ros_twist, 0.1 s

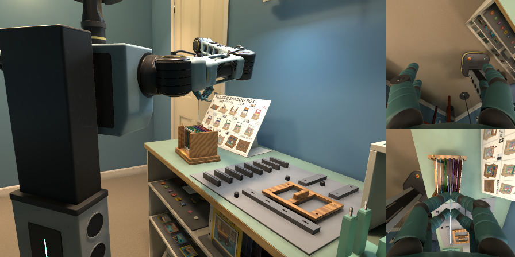R 526 -166 1104, 0 -1 -100, 70 -71 0, 0, tips 19 -6 131, 19 7 131, -19 7 130, -19 -6 130. L 385 422 1132, 0 0 -100, 0 -100 0, 112, tips 19 66 131, 19 -66 131, -19 -66 131, -19 66 131. Base. Camera -537 -507 1203, 92 33 -21, 34 -94 2

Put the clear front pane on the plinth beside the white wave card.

right_twist: {linear: {x: -0.018, y: 0.172, z: -0.027}, angular: {x: 0.00, y: 0.01, z: -0.05}}
right_gripper: {position: 0.000}
right_thumb: {thumb_x: 0.000, thumb_y: 0.000, thumb_z: 0.000}
right_index: {index_x: 0.000, index_y: 0.000, index_z: 0.000}
right_middle: {middle_x: 0.000, middle_y: 0.000, middle_z: 0.000}
right_ring: {ring_x: 0.000, ring_y: 0.000, ring_z: 0.000}
left_twist: {linear: {x: 0.000, y: 0.000, z: 0.000}, angular: {x: 0.00, y: 0.00, z: 0.00}}
left_gripper: {position: 0.112}
left_thumb: {thumb_x: 0.000, thumb_y: 0.000, thumb_z: 0.000}
left_index: {index_x: 0.000, index_y: 0.000, index_z: 0.000}
left_middle: {middle_x: 0.000, middle_y: 0.000, middle_z: 0.000}
left_ring: {ring_x: 0.000, ring_y: 0.000, ring_z: 0.000}
cmd_vel: {linear: {x: 0.000, y: 0.000}, angular: {z: 0.00}}
